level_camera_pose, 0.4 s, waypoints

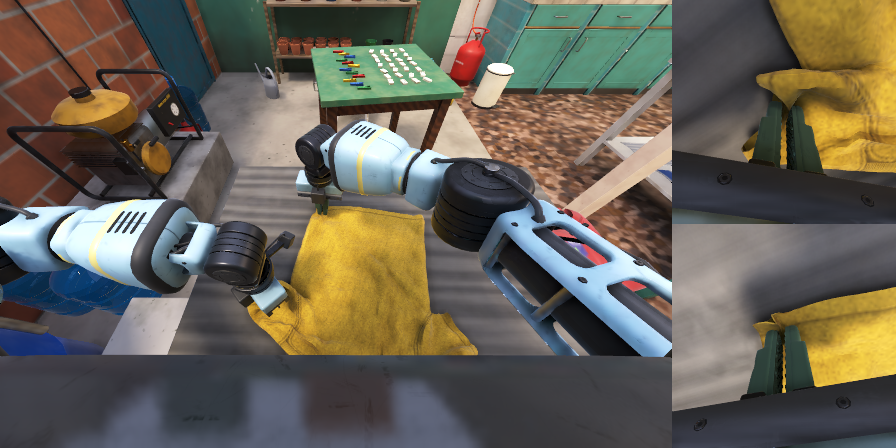R -38 490 405, 0 100 2, 99 0 -13, 5. L -139 490 156, 0 100 2, 68 1 -73, 7. Base. Head 0 54. Camera 504, 0 81 59, 100 0 0
R491622351500600502599500487005 L465622289500600502568501427007 B500500500 E500500

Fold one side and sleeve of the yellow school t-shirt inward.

R491623351500600501599500487000 L466623288500600500568500427002 E500499
